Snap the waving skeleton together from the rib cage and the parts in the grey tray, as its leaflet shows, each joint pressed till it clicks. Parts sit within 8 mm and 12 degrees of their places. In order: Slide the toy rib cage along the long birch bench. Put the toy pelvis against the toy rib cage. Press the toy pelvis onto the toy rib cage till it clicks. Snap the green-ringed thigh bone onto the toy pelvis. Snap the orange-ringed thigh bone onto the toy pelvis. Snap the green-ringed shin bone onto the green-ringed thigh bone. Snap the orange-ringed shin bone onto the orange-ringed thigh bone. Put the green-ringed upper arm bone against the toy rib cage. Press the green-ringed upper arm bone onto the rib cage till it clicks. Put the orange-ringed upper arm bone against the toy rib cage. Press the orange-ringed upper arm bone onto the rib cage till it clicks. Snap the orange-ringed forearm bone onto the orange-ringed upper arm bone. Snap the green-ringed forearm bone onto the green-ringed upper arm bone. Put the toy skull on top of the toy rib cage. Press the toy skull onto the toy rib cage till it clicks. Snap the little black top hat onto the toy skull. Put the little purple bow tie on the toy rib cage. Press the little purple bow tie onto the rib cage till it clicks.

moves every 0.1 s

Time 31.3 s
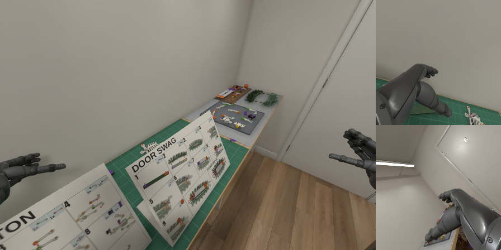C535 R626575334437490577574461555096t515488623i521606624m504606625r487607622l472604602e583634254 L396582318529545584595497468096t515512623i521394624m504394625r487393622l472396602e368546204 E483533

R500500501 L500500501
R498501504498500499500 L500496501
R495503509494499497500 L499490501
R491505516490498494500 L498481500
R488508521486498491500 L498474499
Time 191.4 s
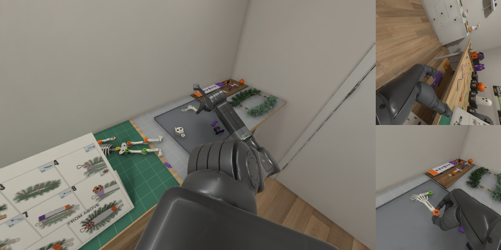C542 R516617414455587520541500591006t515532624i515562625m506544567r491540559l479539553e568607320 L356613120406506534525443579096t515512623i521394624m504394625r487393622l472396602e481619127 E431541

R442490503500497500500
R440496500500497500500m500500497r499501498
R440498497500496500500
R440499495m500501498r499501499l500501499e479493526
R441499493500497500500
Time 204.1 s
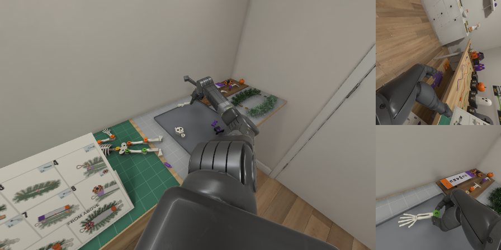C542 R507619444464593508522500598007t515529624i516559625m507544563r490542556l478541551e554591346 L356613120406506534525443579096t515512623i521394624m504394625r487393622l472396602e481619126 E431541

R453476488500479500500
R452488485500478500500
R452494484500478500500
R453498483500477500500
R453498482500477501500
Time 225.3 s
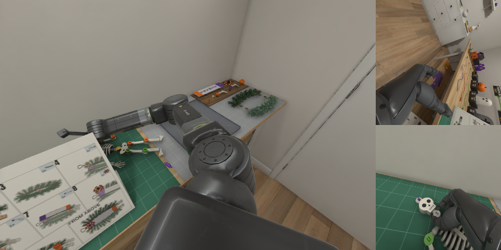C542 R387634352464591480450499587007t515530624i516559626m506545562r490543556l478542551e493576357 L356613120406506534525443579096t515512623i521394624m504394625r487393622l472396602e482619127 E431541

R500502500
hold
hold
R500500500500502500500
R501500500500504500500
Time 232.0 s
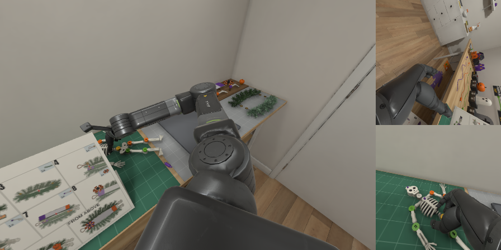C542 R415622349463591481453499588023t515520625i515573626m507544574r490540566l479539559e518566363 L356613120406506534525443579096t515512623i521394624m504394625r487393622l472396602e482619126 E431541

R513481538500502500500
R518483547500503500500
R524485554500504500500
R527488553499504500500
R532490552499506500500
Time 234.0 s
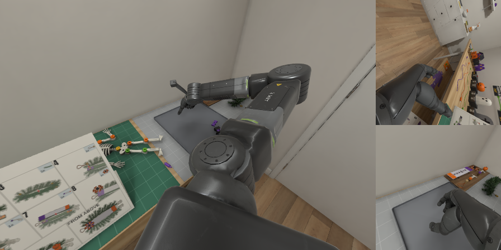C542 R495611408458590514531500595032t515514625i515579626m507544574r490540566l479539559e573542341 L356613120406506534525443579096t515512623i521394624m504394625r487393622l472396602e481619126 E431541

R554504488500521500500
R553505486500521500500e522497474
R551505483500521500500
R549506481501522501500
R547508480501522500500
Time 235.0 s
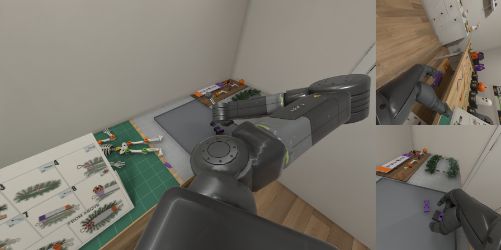C542 R543621392475589539584500554032t515514625i515579626m507544574r490540566l479539559e588541321 L356613120406506534525443579096t515512623i521394624m504394625r487393622l472396602e481619127 E431541

R514516490500508500500
R506510496
hold
R499501500
hold
hold
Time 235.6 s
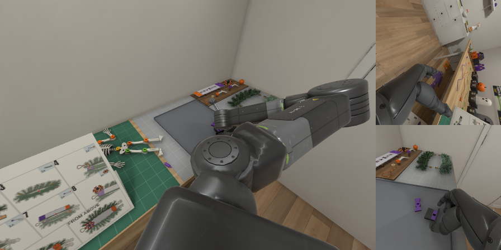C542 R547626390478589541588500548032t515514625i515579626m507544574r490540566l479539559e589543321 L356613120406506534525443579096t515512623i521394624m504394625r487393622l472396602e481619127 E431541

hold
R498508505t500504500i500497500
R496517509t500507500i500495500
R496520508i500494500
R498515504t500505500i500494500
R499508501500501500500t500504500i500494500
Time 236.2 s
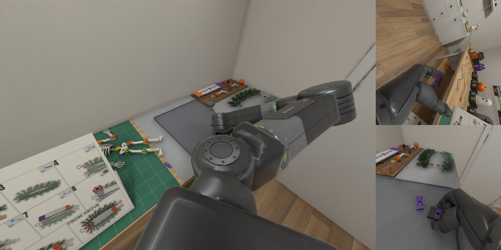C542 R546633392478589540588500548023t515521625i515573626m507544574r490540566l479539559e587546324 L356613120406506534525443579096t515512623i521394624m504394625r487393622l472396602e481619126 E431541

R499503500t500504500i500494500
Rt500505500i500494500
Rt500505500i500494500
R499500500t500503499i500496499
Rt501509498i501490497m500500498r500500499l500500499
Rt501516496i502484495m500500497r500500497l500500497
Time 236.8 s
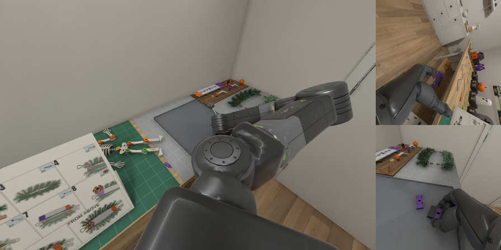C542 R546634392478589541588500547016t515524625i515566625m507544573r490540565l479539559e587547325 L356613120406506534525443579096t515512623i521394624m504394625r487393622l472396602e481619127 E431541

Rt502518495i503483495
Rt502519495i503483495m500500497r500500497
R498493500m500500497r500500497l501501498
R497482502500499500500t501518495m500500497l501501498
R490469506500498500500m500500497r500500497l501501498
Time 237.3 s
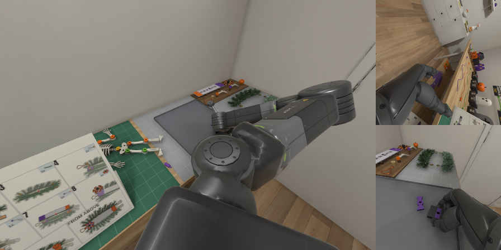C542 R546630392478589540588500548015t515525624i516566625m507544568r490540561l479540555e587546325 L356613120406506534525443579096t515512623i521394624m504394625r487393622l472396602e481619127 E431541

R480460512500495500500m500500497r500500497l500500498
R467461519500493500500
R457469524500491500500i502482494m500500497r500501497l500500498
R450480526500490500500e484506526
R447490525500489500500
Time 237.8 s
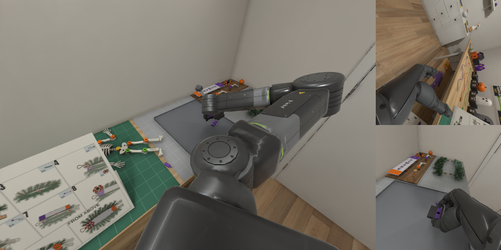C542 R528616401473589537581500558015t515525624i515566625m507544564r490541557l479540552e583542330 L356613120406506534525443579096t515512623i521394624m504394625r487393622l472396602e481619127 E431541

R445496522501489500500t502518495m500501498r499501499l500501499
R443499519501489500500
R442500516500489500500
R441500514500489500500r500502499l500501499
R441499511500490500500
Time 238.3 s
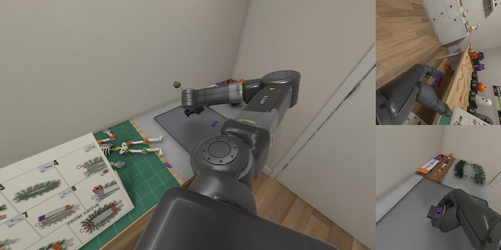C542 R504615408467589532571500571015t515525624i515566625m507545563r490542556l478541551e569547345 L356613120406506534525443579096t515512623i521394624m504394625r487393622l472396602e481619126 E431541

R441499509501490500500
R441499506501490500500
R440499504501490500500
R440499500500490500500
R440499498500490500500
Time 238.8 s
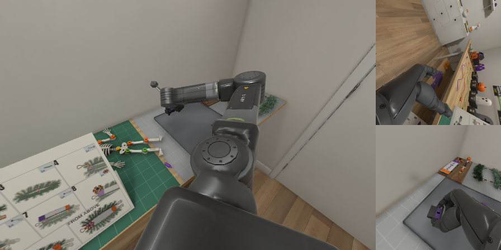C542 R474615410462589526557500582015t515525624i515566625m507545563r490543556l478542551e552553356 L356613120406506534525443579096t515512623i521394624m504394625r487393622l472396602e482619126 E431541

R440499495500490500500
R440499493500490500500
R441499491500490500500
R441499489500490500500
R441499486501491501500e458507508
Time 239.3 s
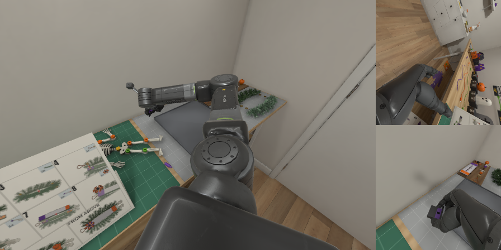C542 R449615407459589520544500590015t515525624i515566625m507545563r490543556l478542551e534558362 L356613120406506534525443579096t515512623i521394624m504394625r487393622l472396602e482619126 E431541

R441500483501491501500e457505506
R448499483500492500500
R459500486500493500500
R474499490
R488499495500498500500
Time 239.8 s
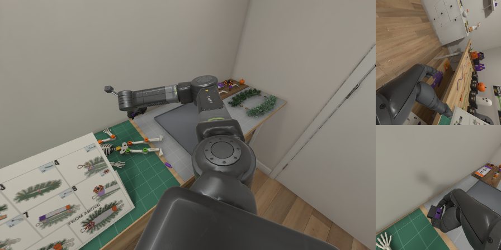C542 R427615399457589516533500594015t515525624i515566625m507545563r490543556l478542551e518560364 L356613120406506534525443579096t515512623i521394624m504394625r487393622l472396602e482619126 E431541

hold
hold
hold
B499499501
R499500500 B496493511
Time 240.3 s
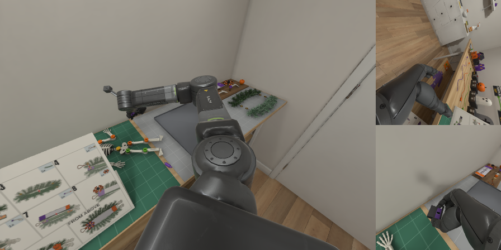C542 R427615399457589515533500594015t515525624i515566625m507545563r490543556l478542551e517560364 L356613120406506534525443579096t515512623i521394624m504394625r487393622l472396602e482619126 E431541

B489481528
B483469545
B481464552
B482467548
B487477533
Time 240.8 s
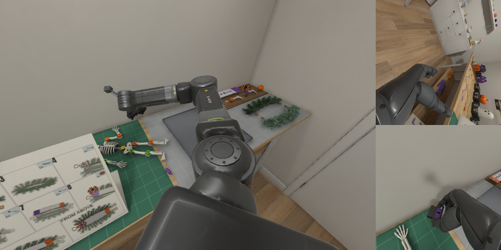C542 R426615399456589515533500594015t515525624i515566625m507545563r490543556l478542551e515560363 L356612120406505534525444579096t515512623i521394624m504394625r487393622l472396602e481619126 E431541

hold
hold
hold
hold
hold
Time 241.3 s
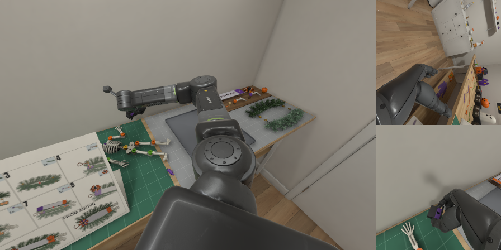C542 R427615399457589515533500594015t515525624i515566625m507545563r490543556l478542551e517560365 L356614120406506534525443578096t515512623i521394624m504394625r487393622l472396602e483619127 E431541

hold
hold
hold
hold
R489499495500498500500
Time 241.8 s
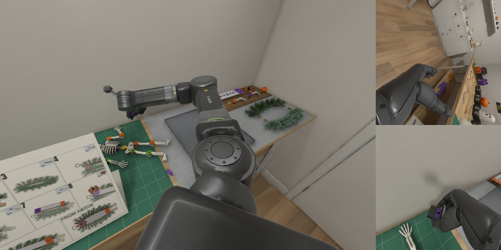C542 R426615399457589515533500595015t515525624i515566625m507545563r490543556l478542551e517560364 L356613120406506534525443579096t515512623i521394624m504394625r487393622l472396602e482619126 E431541

R478499491500497500500
R465499484500494500500
R457500480500493500500
R453500476500492500500
R452500474500492500500
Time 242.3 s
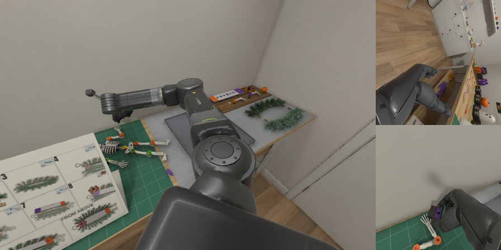C542 R409615390455589510523500597015t515525624i515566625m507545563r490543556l478542551e504562363 L356613120406506534525443579096t515512623i521394624m504394625r487393622l472396602e482619126 E431541

R453499472501492500500e460503491
R455500471501493500500e463500490
R457502469500493500500
R459507468500493500500
R460513469500493501500
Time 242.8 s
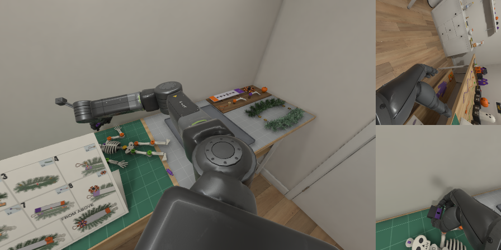C542 R388617375455589505511500599015t515525624i515566625m507545563r490543556l478542551e487564357 L356613120406506534525443579096t515512623i521394624m504394625r487393622l472396602e482619126 E431541

R465521471500493501500
R475524478500495500500
R486522486500497500500
R495514495
R499506499
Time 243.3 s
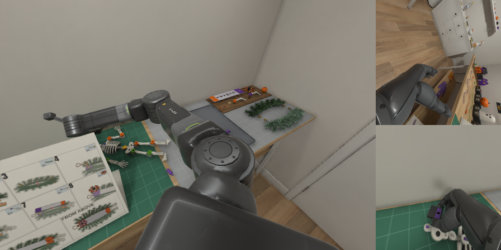C542 R379626367454589502505500600015t515525624i515566625m507545563r490543556l478542551e477569352 L356613120406506534525443579096t515512623i521394624m504394625r487393622l472396602e483619127 E431541

hold
hold
hold
hold
R501500501
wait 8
R496502492500499500500
R491504484e489500493
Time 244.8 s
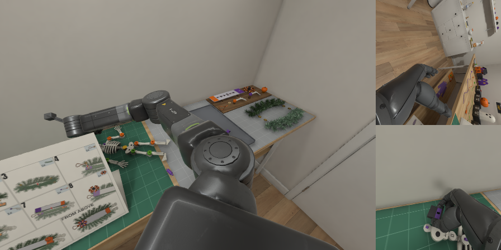C542 R379627367454589502505500600015t515525624i515566625m507545563r490543556l478542551e477570351 L356613120406506534525443579096t515512623i521394624m504394625r487393622l472396602e482619126 E431541

R487506478e485501490
R487505480500499500500
R491506487
R496506495
R500506499
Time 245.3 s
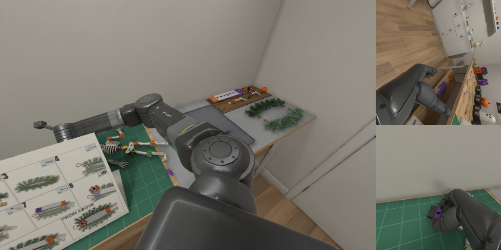C542 R374630359454589502503500600015t515525624i515566625m507545563r490543556l478542551e472571348 L356614120406506534525443579096t515512623i521394624m504394625r487393622l472396602e483619127 E431541

R501505500
R501506501
R501507501500499500500
R501508501
R500508501
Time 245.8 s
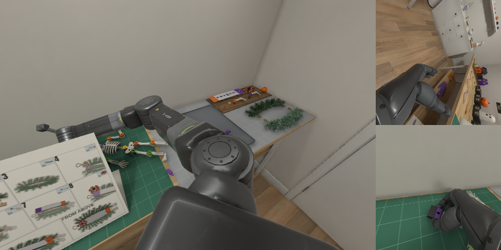C542 R374633359454589501503500600015t515525624i515566625m507545563r490543556l478542551e472573347 L356613120406506534525443579096t515512623i521394624m504394625r487393622l472396602e482619127 E431541

R500509500
R500509500t500518495
R501504500499501500500
R500499500499502499500
R500495500
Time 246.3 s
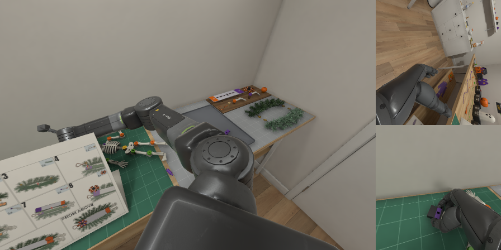C542 R374633359454589502504500600015t515525624i515566625m507545563r490543556l478542551e471573347 L356613120406506534525443579096t515512623i521394624m504394625r487393622l472396602e482619127 E431541

R500493500
hold
R501495501
hold
hold
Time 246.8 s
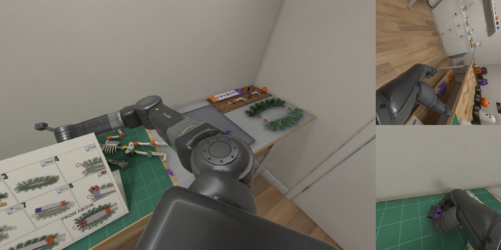C542 R374631359455589502504500600015t514525624i515566625m507545563r490543556l478542551e471572347 L356613120406506534525443579096t515512623i521394624m504394625r487393622l472396602e482619127 E431541

hold
R500503500t501514497i502487497
R500506500t500505499i500495499
R501506500t500499500i500501500
Rt500499500
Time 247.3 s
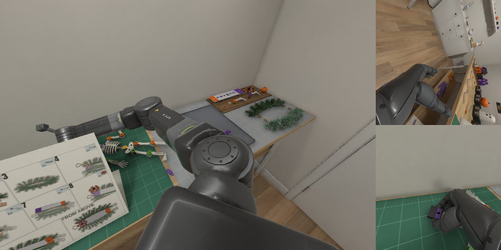C542 R374633359454589502504500600017t514524624i515568625m507545563r490543556l478542551e471573347 L356613120406506534525443579096t515512623i521394624m504394625r487393622l472396602e482619127 E431541

Rt500498500i500502500
R501498501t500498500i500502500
R504488503500499500500t500494500i500506500m500499502r500499501l500499501e503492505
R509476506500498500500t500493500i500506500m500499506r500499502e510486511
R521467514500495499500t500495500i500505500m500498507r500498506l501498505e526480521
R534466521500492498500t500499500m500499507r500499504l501499503e541480527
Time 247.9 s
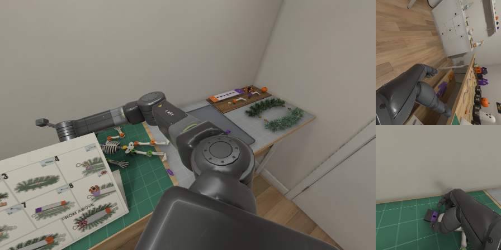C542 R378626361455589501502500600027t514517624i515575625m507544568r490542558l478541552e476569351 L356613120406506534525443579096t515512623i521394624m504394625r487393622l472396602e483619127 E431541

R545472528500490498500m499500506r500497505l501498506e553482529
R546481528500489498500t501501500r500498504l500499504e554486524
R533490520500492498500l500499504
Rm500500501r500500502
hold
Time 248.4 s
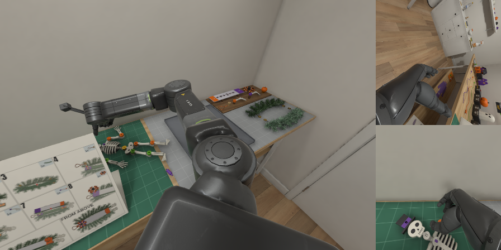C542 R394618371458590495488500599027t515518624i515576625m506543573r490539564l478539559e494563360 L356613120406506534525443579096t515512623i521394624m504394625r487393622l472396602e482619126 E431541

Rr500501501
Rr500501501
Rr500501501
hold
Rt500497501i500505501
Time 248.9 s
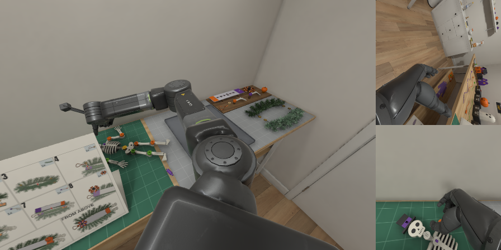C542 R394618371458591495488500599027t515518624i515576625m506543574r490540566l478539559e494563360 L356613120406506534525443579096t515512623i521394624m504394625r487393622l472396602e482619126 E431541

Rt500488501i500514501
Rt500478501i500523500
Rt500474498i500524497
Rt500481497
hold
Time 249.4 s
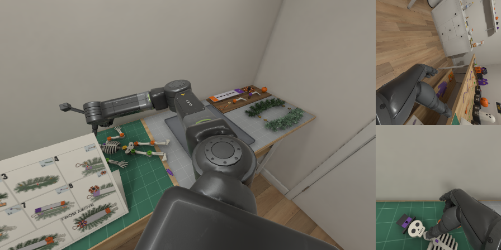C542 R394618371458591495488500599066t515491624i515601625m506543574r490540566l478539559e494563360 L356613120406506534525443579096t515512623i521394624m504394625r487393622l472396602e482619126 E431541

hold
hold
hold
hold
R512499506500497500500t500507501i500499500
R525499512500494499500t500512501i500493500
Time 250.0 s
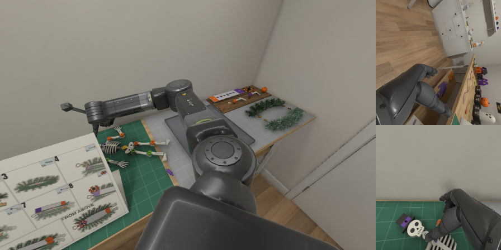C542 R396618372458591495486499599065t515491624i515599626m506543574r490540566l478539559e496563361 L356613120406506534525443579096t515512623i521394624m504394625r487393622l472396602e483619127 E431541

R541499519500491498500t500515500i500490500
R550499521500489498500t500513495
R557499523500488497500t500512489i500492491
R558499522500487497500t501512484i501489484
R557499521500487497500t501510487i501489483
